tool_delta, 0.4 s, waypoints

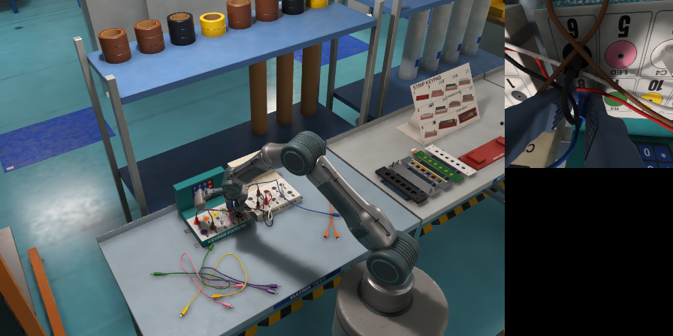R -131 1290 1359, -11 90 41, -98 -1 -22, 17. Base. Camera 1347, -2 63 78, 100 3 0

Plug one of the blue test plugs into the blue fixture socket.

R494500495502529500499 B500500500
